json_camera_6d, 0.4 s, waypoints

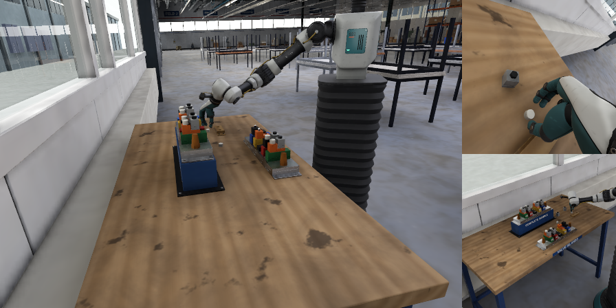R -122 -153 1483, 4 92 38, -68 -25 69, 33, tips 15 23 124, 24 71 125, 6 71 125, -10 40 66, -21 39 60. Base. Camera 1327, -4 -93 -37
{"arm": {"position": [-0.122, -0.153, 1.483], "rotation": [-0.731, 0.284, -0.621, -0.681, -0.254, 0.686], "gripper": 0.033, "thumb": [0.015, 0.023, 0.124], "index": [0.024, 0.071, 0.125], "middle": [0.006, 0.071, 0.125], "ring": [-0.010, 0.040, 0.066], "little": [-0.021, 0.039, 0.060]}, "base": [0.000, 0.000, 0.000]}

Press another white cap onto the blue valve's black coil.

{"arm": {"position": [-0.121, -0.138, 1.489], "rotation": [-0.737, 0.276, -0.617, -0.675, -0.247, 0.696], "gripper": 0.033, "thumb": [0.015, 0.023, 0.124], "index": [0.024, 0.071, 0.125], "middle": [0.006, 0.071, 0.125], "ring": [-0.010, 0.040, 0.066], "little": [-0.021, 0.039, 0.060]}, "base": [0.000, 0.000, 0.000]}
